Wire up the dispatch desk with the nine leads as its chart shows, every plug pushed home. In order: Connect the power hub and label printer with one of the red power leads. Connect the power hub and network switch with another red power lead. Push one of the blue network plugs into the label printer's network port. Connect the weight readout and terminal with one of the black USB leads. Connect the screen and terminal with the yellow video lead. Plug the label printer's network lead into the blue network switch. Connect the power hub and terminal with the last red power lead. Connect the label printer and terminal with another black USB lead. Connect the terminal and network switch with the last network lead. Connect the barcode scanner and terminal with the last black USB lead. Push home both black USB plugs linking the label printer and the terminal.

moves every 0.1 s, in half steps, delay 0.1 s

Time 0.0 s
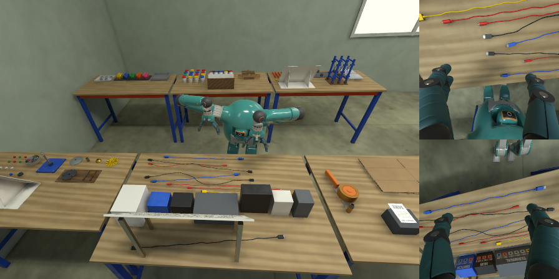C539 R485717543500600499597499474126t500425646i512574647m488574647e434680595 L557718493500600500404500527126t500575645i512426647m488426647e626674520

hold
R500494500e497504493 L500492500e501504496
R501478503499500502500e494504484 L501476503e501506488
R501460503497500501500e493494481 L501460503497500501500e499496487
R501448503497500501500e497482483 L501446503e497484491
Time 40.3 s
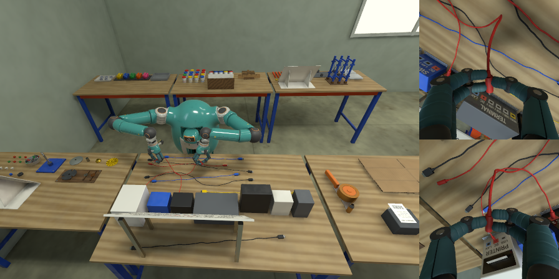C539 R396742488498600496588500453006t500488628i512511630m488510630e330683527 L463745479479597488592524530005t500511629i512490630m488490631e551695492

R516552436500470500500e525530459 L443564431497526505500t500479484i500519488m500519488
R518556433500470500500t500515491m500486492e530530458 L443564431496526507500t500478483i500520487m500520487
R521556432498472499500t500517489i500484490m500484490 L444566429497526508500
R520556434498472499500t500519487i500482489m500482489 L447566431498526506500
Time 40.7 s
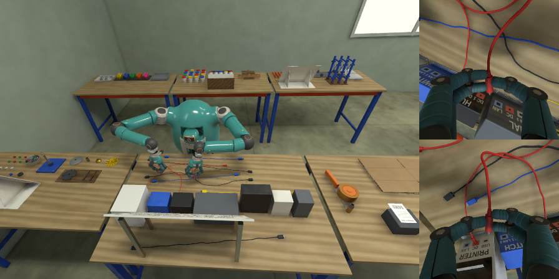C539 R399752475499600496596500471005t500488628i512511630m488510630e337690518 L451757467473596492595528513004t500511629i512490630m488490630e540705487

R518552437500474500500t500520486i500481488m500482488 L453560437498524506500
R516544443500476500500 L461550443498522506500
R513534458498482499500i500482488 L474540452498518506500
R510524471498486499500t500518487i500483489m500483489 L483530465498514503500
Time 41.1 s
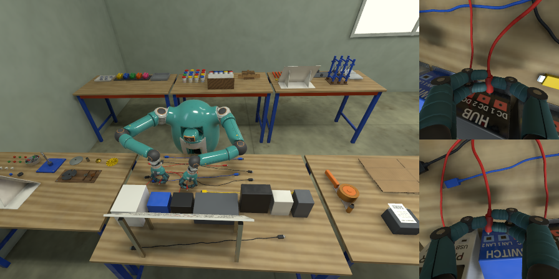C539 R403762463499600496599500488005t500489628i512511629m488510630e343697511 L442768455468595497595532497004t500511629i512490630m488490630e530712486

R505514482t500516489i500484490m500485490 L490518479498510503500t500479484i500519488m500519488
R503508492500496500500t500513492i500487492m500487492 L494508487t500481486i500517489m500517489
R501504496 L500504493t500484489i500514492m500515492
R501502498
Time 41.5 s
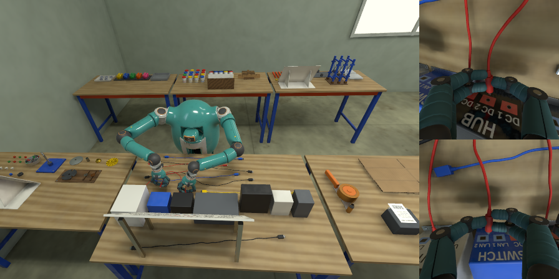C539 R403764460500600496600500492005t500488628i512511629m488510630e345698510 L440771452467594498594533493005t500512629i512490631m488490631e528714485

R500500500498500499500 Lm500515491
L500500500
hold
L500500500500502500500
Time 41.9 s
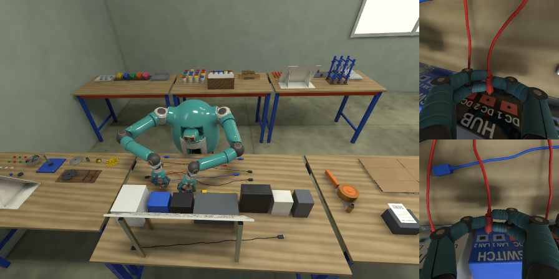C539 R403764460500600496600500492005t500488628i512511629m488510630e345698510 L440771452467594497594533493005t500512629i512490631m488490631e528714485

hold
hold
L499500497498506499500
L499500494496512499500
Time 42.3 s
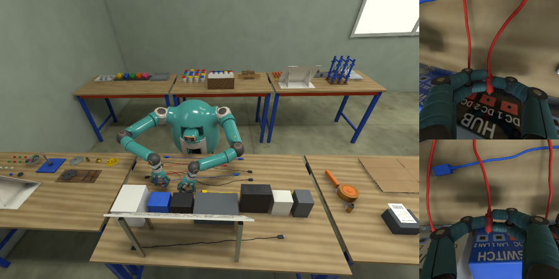C539 R403764460500600496600500492005t500488628i512511629m488510630e345698510 L440771451467594498594533489005t500512629i512490631m488490631e527714485

L499500490494514501500
L499500487496512499500
L499500490
L498500492498502499500
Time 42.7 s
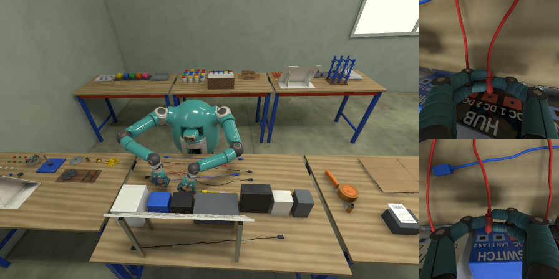C539 R403764460500600496600500492005t500488628i512511629m488510630e345698510 L440771449467594498593532482005t500512629i512490631m488490631e526714485

L499502494
L499500494
L499500494
L499500494
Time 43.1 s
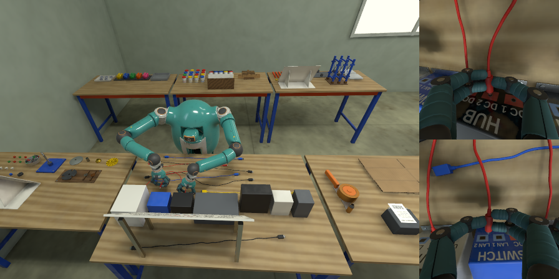C539 R403764460500600496600500492005t500488628i512511629m488510630e345698510 L440771448467594497593532481005t500512629i512490631m488490631e525714485

L501500496
L500498493t500482487i500516490m500516490
Lt500480486i500517489m500518489
Lt500478483i500519487m500519487
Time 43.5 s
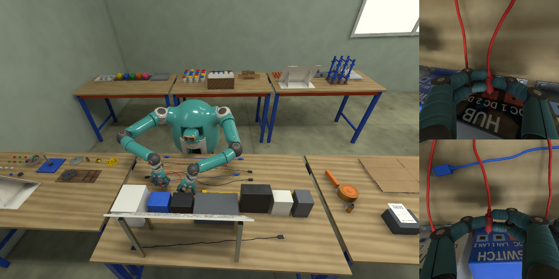C539 R403764460500600496600500492005t500488628i512511629m488510630e345698510 L440771447467594498593532481004t500511629i512490631m488490631e525714485

Lt500478482i500520486m500520486
hold
Li500520487m500520487
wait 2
L500500493
L499500490
L499500487499502502500
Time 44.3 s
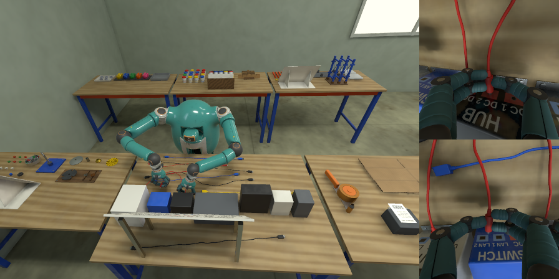C539 R403764460500600495600500492005t500488628i512511629m488510630e345698510 L440771447467594498593532481004t500511629i512490631m488490630e525714485

L500498486
L498498484
L499498483
L498498482
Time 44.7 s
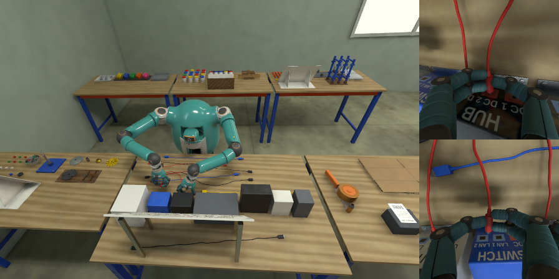C539 R403764461500600495600500492005t500488628i512511629m488510630e345698510 L440772447467594498593532480004t500511629i512490631m488490630e524714485

L499498480
L499500483
L498498484
hold
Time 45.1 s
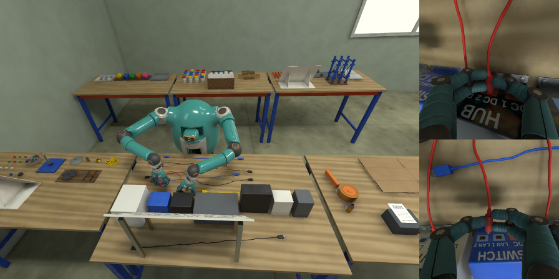C539 R403764461500600495600500492005t500488628i512511629m488510630e345698510 L440771446467594498593532480004t500511629i512490631m488490630e524714485

hold
L498500492
L499500497
L500500500
